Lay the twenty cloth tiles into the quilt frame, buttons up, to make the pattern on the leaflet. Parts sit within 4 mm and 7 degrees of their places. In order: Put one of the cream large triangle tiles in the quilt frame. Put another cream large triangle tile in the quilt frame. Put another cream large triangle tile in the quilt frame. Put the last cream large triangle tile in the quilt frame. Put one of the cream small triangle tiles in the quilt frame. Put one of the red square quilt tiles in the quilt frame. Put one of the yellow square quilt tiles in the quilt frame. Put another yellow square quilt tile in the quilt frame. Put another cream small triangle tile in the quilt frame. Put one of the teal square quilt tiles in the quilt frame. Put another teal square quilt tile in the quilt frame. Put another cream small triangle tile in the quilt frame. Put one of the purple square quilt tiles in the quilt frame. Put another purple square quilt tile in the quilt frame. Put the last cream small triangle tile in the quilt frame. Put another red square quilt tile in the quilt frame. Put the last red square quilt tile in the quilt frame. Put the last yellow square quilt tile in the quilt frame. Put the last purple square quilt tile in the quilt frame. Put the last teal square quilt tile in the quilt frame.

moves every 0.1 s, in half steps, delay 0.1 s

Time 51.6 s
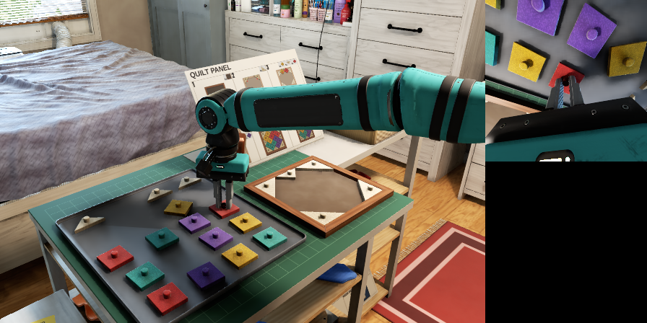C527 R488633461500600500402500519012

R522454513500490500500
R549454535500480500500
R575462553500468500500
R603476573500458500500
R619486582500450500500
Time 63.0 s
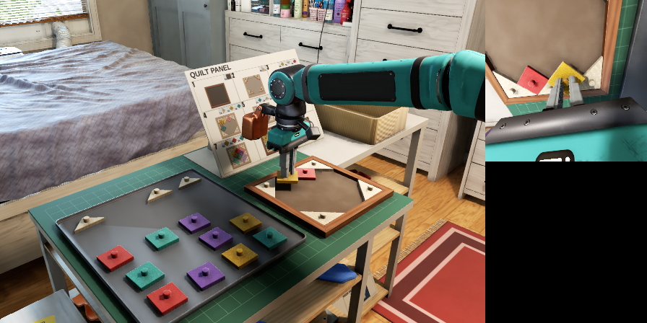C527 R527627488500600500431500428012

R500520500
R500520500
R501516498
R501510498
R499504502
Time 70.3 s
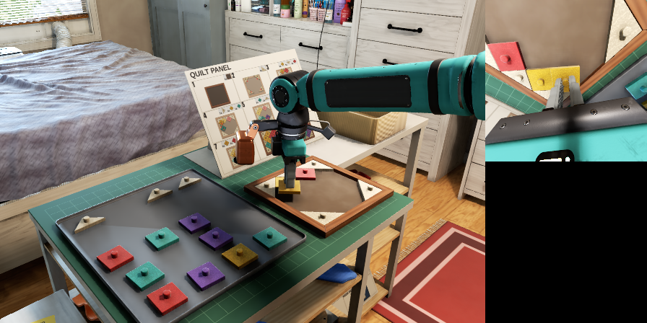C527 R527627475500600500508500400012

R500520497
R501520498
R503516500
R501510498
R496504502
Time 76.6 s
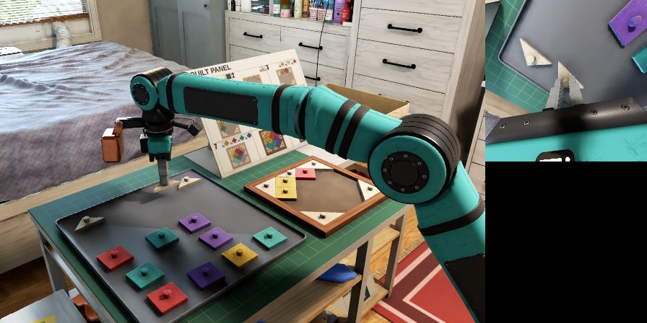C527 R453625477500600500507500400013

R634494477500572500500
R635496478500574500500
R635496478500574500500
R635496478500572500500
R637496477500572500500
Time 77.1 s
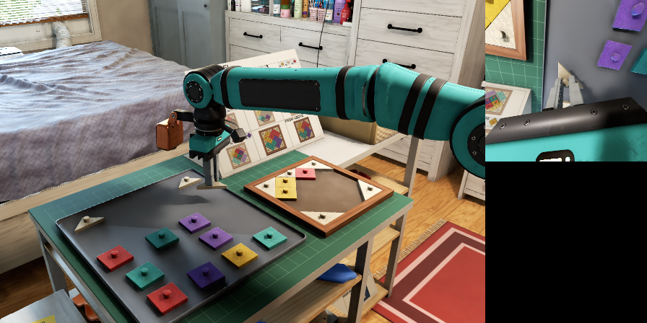C527 R483623472499600500452500412013

R637498477501574498500
R635502478500574497500
R633508479500570497500
R616512482500562500500
R596514485500552500500
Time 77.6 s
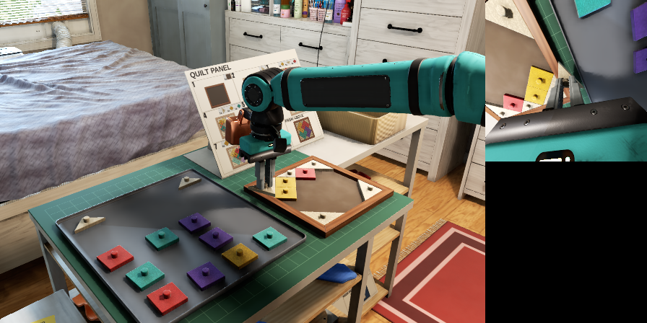C527 R515624467500600500411500455013

R564512489500534500500
R536510494500518497500
hold
R504500498501502498500
hold
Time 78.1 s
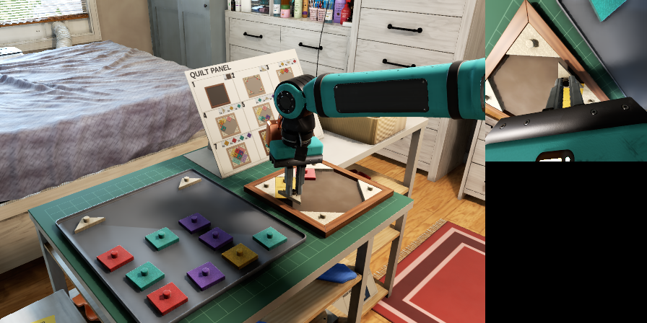C527 R529627465500600500402500479013

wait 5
R501498498
hold
hold
R501506498500502500500
R501514498
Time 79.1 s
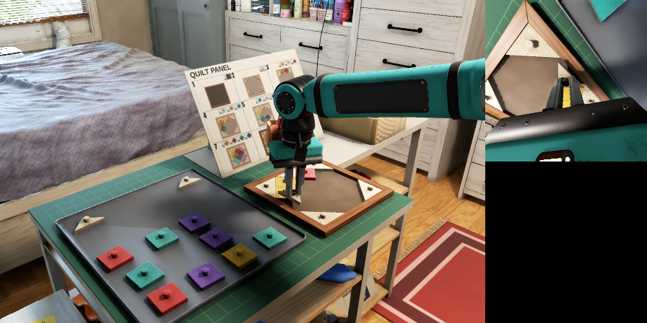C527 R528627465500600500402500480013

R500522497
R500520500
R501516498
R501510498
R498504499
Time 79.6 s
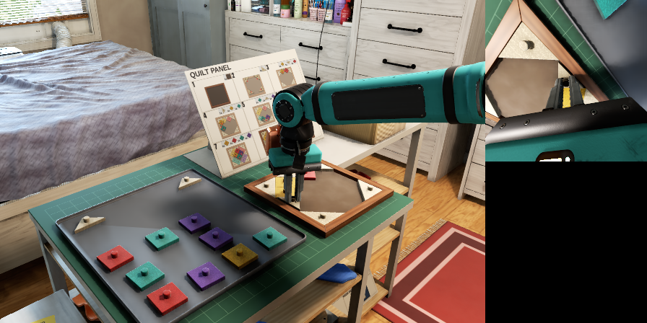C527 R528632465500600500402500480013

R493500500
R492500501
hold
hold
hold
R501498498499502502517
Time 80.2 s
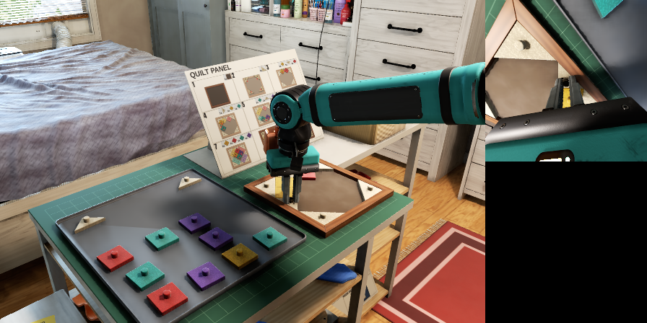C527 R527632465500600500402500480013

hold
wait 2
R501496498
R501490498
R500482497
R493470493500498500500
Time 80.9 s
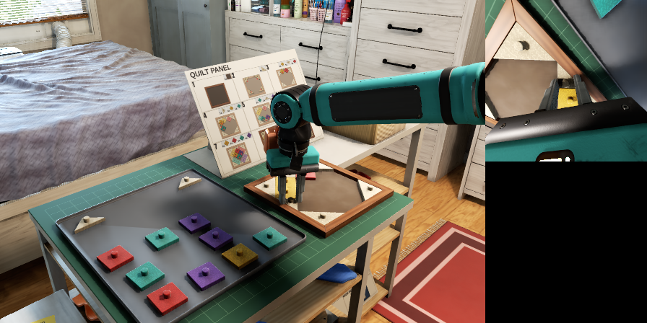C527 R527632465500600500402500481030

R483462483500496500500
R457460464500494500500
R431464441500490500500
R405478423500486500500
R390488410500484500500
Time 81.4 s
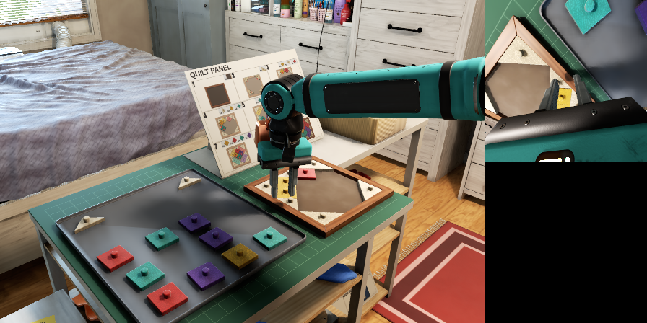C527 R520625459500600500403500478030

R385496404500484500500
R381498401499484502500
R381498401499484502500
R380498403499484502500
R380500403499484502500
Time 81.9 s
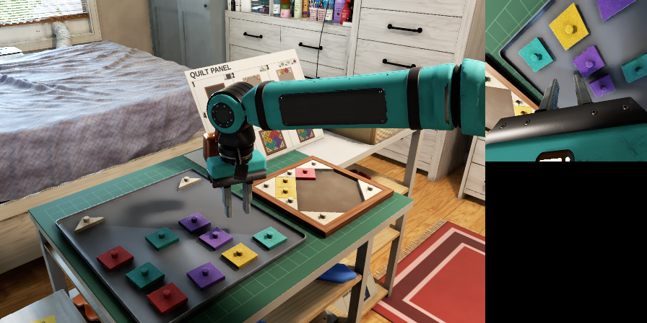C527 R493623437500600500406501465030

R383500402499484502500
R383502402499484502500
R386508405499484502500
R398514416499486502500
R416516431499488502500
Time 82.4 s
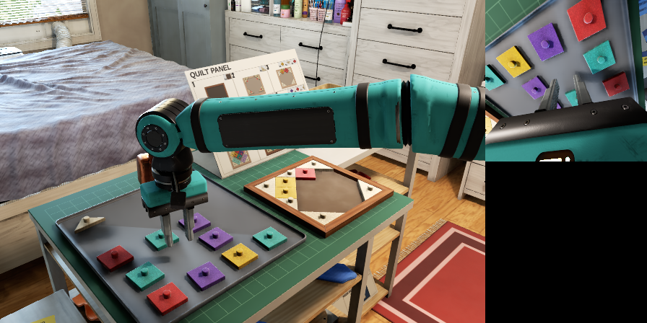C527 R465624415500600501412501453030

R445512456499492502500
R470510476
hold
hold
hold
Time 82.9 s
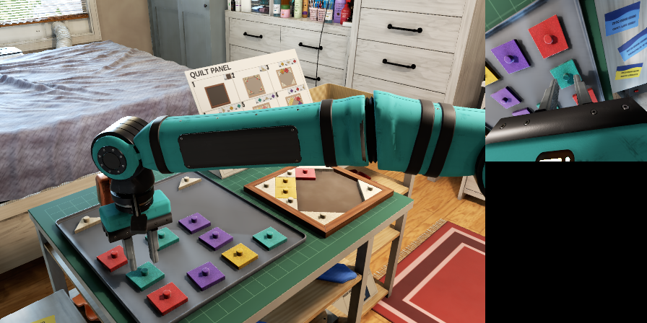C527 R453627405500600500415500448030

R503508500
R503518500
R503524500
R503522500
R501514498
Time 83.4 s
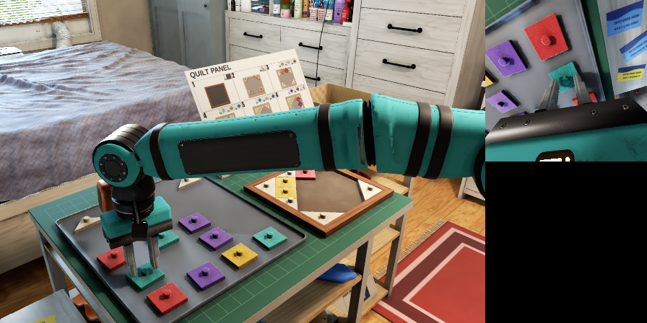C527 R453631405500600500415500448030

R501508498500500500480
hold
hold
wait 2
R503490500
R504480501
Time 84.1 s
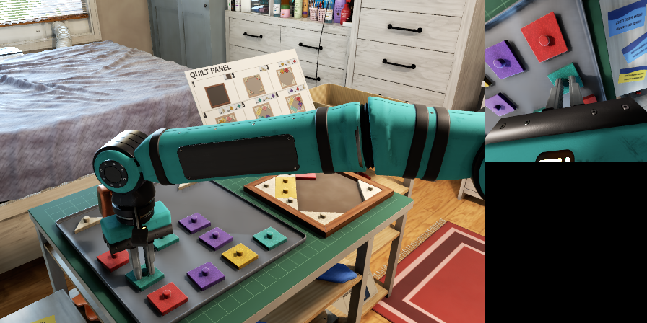C527 R453633405500600500415500448012

R511464505500498500500
R522454513500494500500
R548454532500488500500
R574460548500484500500
R600472563500478500500
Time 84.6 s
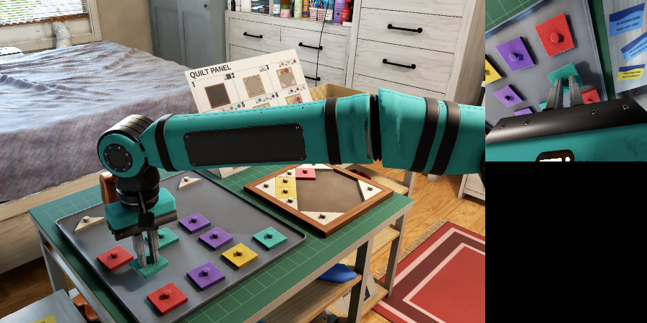C527 R456626407500600500416500445012

R613486573500474500500
R621494578500472500500
R623496579502472501500
R624496578502474501500
R623496579500474500500
